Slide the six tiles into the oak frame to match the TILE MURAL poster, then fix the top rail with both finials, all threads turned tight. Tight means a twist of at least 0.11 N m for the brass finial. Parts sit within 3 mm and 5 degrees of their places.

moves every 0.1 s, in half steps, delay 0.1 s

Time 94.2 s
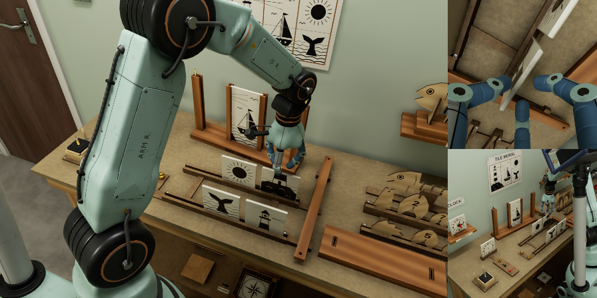C542 R538660406500600500541500591029t500478646i520511646m481511646e482545365

R502524499
R500518500t500504500i496498500m504498500
R500512500
R500506500t500504500
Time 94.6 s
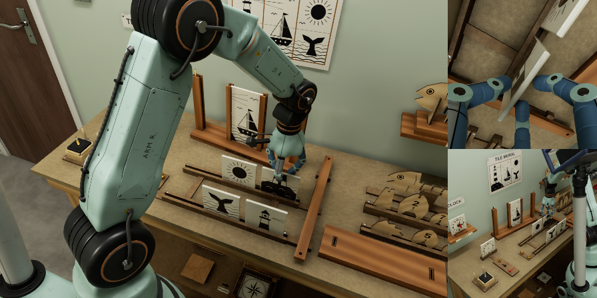C542 R538665406500600500541500591026t500480646i518511646m482510646e484546367

Rt500504500i496498500m504498500
Rt500504500i496498500m504498500
Rt500504500i496498500m504498500
Rt500504500i496498500m504498500
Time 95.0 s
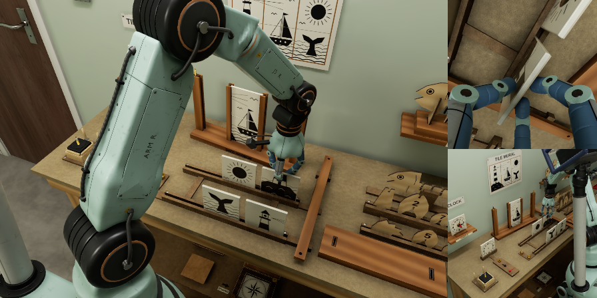C542 R538665406500600500541500591015t500485646i514508646m487508646e484546367

Rt500504500i496497500m504498500
Rt500499500i496497500m504497500
Rt500499500i496497500m499500500
Ri495497500
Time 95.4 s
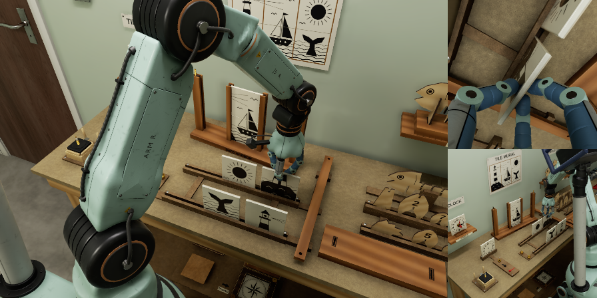C542 R538665406500600500541500591010t500485647i510507647m490506647e484546367

Ri495497500
Rt500502499i498498499m502498499
Rt500512494i488492491m514491492
Rt500521488i477485480m525485482
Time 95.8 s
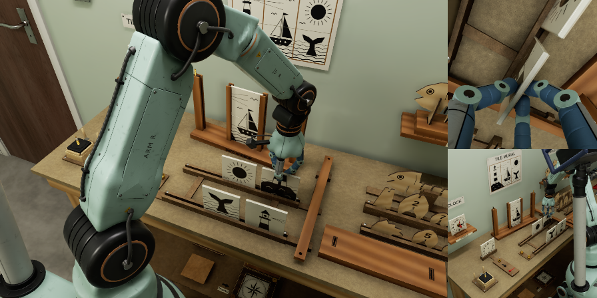C542 R538665406500600500541500591008t500485647i507505647m490506646e484546367

R500498500t500527483i472482474m528483476
R500486500i474482476m527484477
R500470500t500525485i473483475
R500446500t500524485
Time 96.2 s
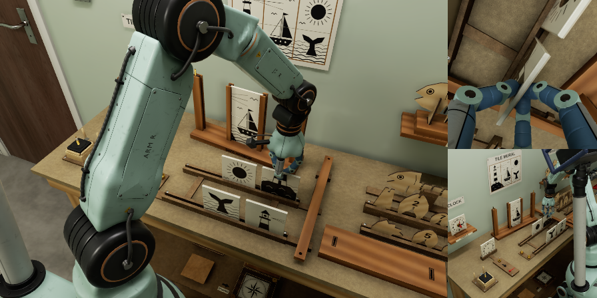C542 R538663406500600500541500591001t500487646i504504645m494504644e483545366

R500422500
R498404504500502500500
R497398510500504500500
R493394518
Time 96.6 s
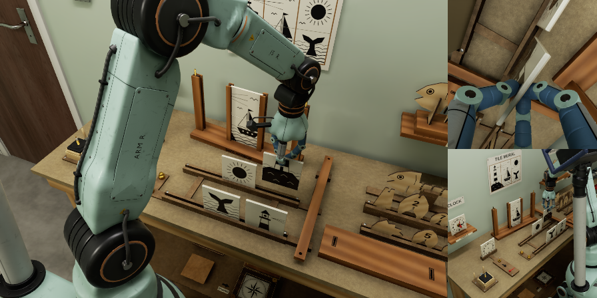C542 R538645407500600500542500591001t500488646i504504645m494505644e476540360

R491400527498504501500
R486406541
R480412556500504500500
R474428571500504500500
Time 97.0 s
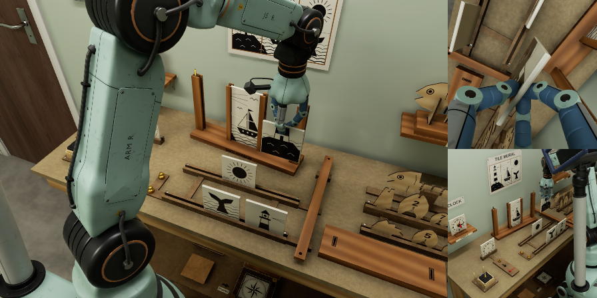C542 R536624414500600500544500590001t500488646i504504645m494505644e472539359

R469444582
R465454590501502502500
R461460590501504502500
R453460587500504500500
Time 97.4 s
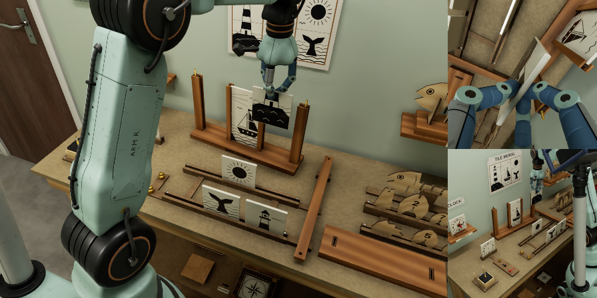C542 R529612432500600500546500589001t500488646i504504645m494505644e474542366

R448458583500504500500
R442456575
R435456570501502502500
R433464567501504502500
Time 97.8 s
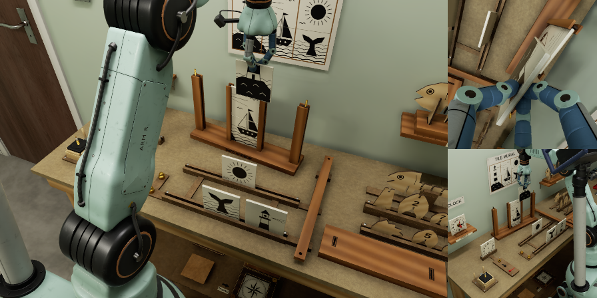C542 R517602449500600499549500587001t500488646i504504645m494505644e473547375

R432476565
R439492562
R445506563
R452518559500502500500
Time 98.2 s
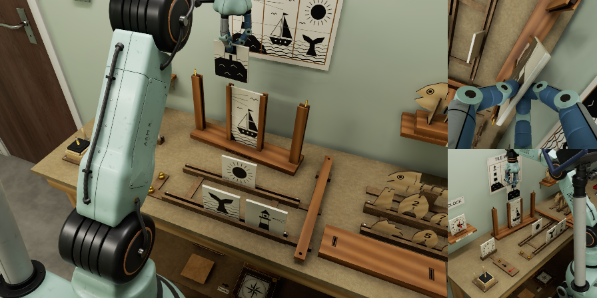C542 R503599464500600499550500587001t500488646i504504645m494505644e471553386

R459524552
R469522542
R479520531
R487514520
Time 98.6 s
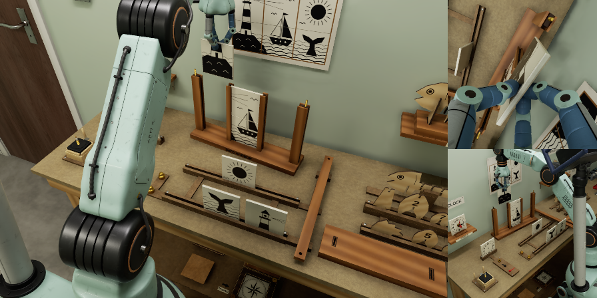C542 R495603474500600499551501586001t500488646i504504645m494505644e470560394

R493508510503500500500
R496502505
hold
hold
